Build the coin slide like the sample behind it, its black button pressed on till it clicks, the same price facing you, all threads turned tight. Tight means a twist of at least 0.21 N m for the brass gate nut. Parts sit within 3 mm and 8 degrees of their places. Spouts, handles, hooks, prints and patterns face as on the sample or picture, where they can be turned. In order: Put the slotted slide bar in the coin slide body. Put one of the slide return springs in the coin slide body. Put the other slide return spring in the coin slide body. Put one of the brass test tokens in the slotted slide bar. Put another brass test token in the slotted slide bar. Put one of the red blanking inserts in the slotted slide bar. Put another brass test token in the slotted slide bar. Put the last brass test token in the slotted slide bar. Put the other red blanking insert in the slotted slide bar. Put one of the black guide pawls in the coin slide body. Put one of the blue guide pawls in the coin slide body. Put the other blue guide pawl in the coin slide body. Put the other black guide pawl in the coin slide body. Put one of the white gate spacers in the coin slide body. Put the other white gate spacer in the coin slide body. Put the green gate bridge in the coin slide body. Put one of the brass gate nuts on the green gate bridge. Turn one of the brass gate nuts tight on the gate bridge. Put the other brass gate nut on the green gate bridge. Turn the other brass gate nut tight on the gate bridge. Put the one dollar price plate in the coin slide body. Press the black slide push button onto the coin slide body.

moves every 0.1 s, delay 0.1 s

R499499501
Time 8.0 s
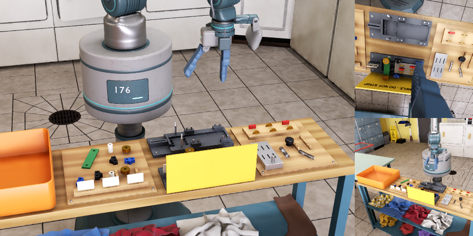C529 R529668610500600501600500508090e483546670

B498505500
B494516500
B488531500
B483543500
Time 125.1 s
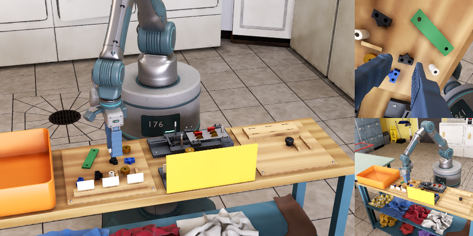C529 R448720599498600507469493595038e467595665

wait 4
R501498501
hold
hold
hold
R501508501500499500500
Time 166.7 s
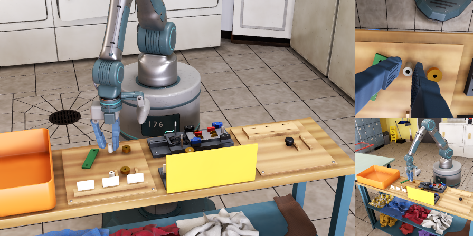C529 R447727611500600501600500497023e465592670

hold
hold
R501498501
R501498501499500500488
hold
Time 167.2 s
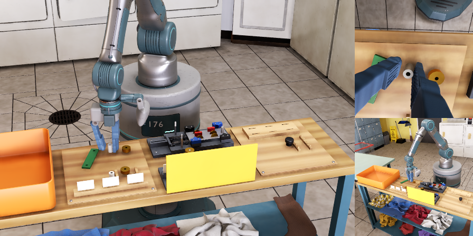C529 R447729611500600501600500497023e465593670

hold
hold
hold
R501499501500500500494
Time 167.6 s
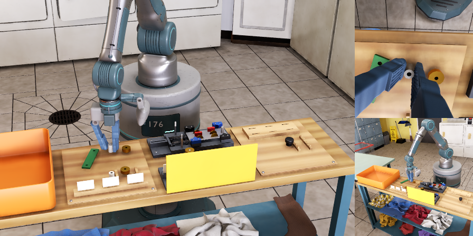C529 R447728611501600500600499497015e465592670

hold
hold
R501489501
R503477501
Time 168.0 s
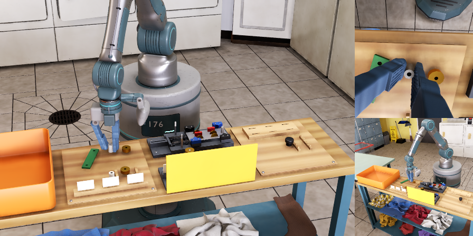C529 R447728611501600500600499497015e465592670

R512463500500502500500
R524456499500504500500
R541463498500507500500
R555476498500509499500
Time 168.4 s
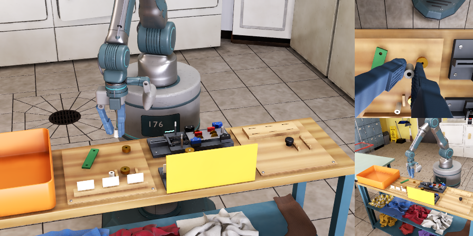C529 R454713611500600500600500493015e469587679

R562489497500510498500
R564496497500510497500
R563500498500509497500
R560501499499508498500
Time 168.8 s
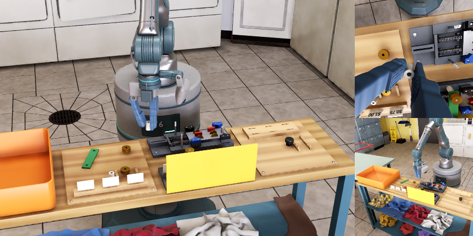C529 R484708610502600500597498476015e481584683

R552503499499505498500
R541505499500503498500
R526507500
R514508500
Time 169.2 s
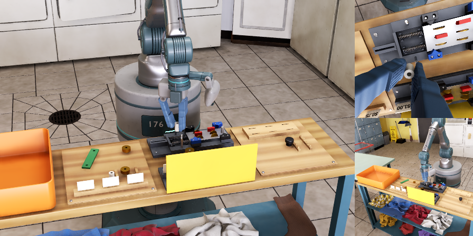C529 R501710610502600500596498471015e487584682

R506505501
hold
hold
hold
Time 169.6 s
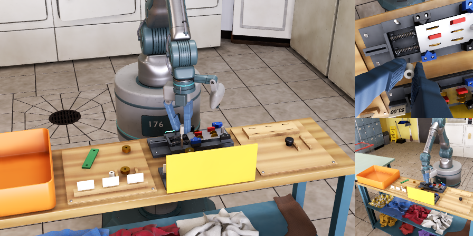C529 R503712610503600500596497471015e488585681

hold
R499499500
R498499500
hold
hold
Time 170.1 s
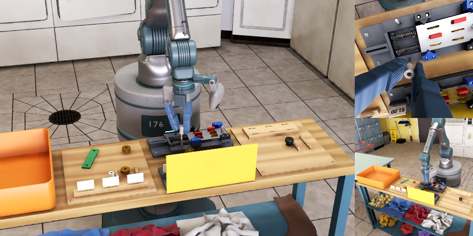C529 R503712610503600500596497471015e488585680

hold
R500500501
R500502501
R500504501
R500505501
R500505501
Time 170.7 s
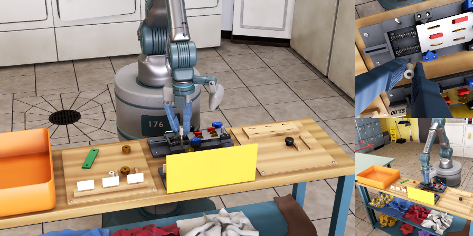C529 R503713610503600500596497471015e488586680

R500504501
R500504501
R499504501
R499504501
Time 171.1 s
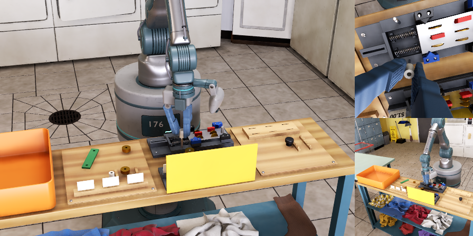C529 R503716610503600500596497471015e489587678

R500504501
R500504501
R500504501
R500504501
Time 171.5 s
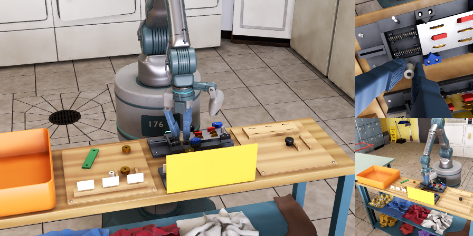C529 R503718610503600500596497471015e489587677

R500504501
R500504501
R499504501
R499504501
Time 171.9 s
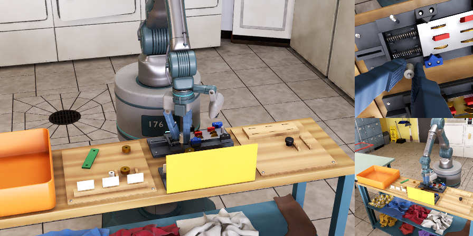C529 R503720610503600500596497471015e489588675

R500504501
R500505501
R500505501
R500504501
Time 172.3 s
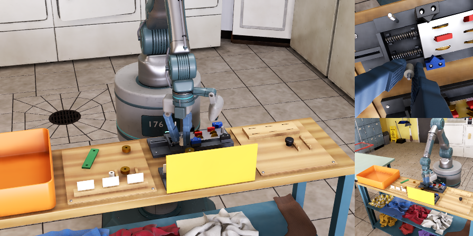C529 R503723610503600500596497471015e490589674

R500504501
R500503501
hold
hold
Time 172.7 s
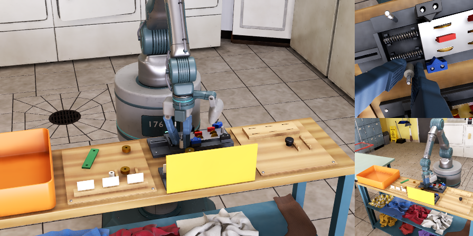C529 R503725610503600500596497471015e490590672

R499499501500500500510
R499499501500500500508
hold
hold
hold
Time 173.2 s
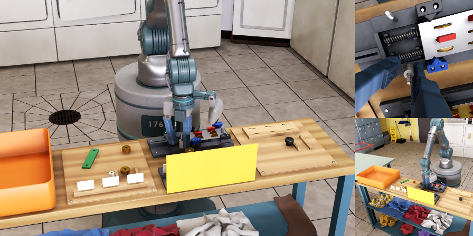C529 R503725610503600500596497471024e490590672

hold
R500499501
hold
hold
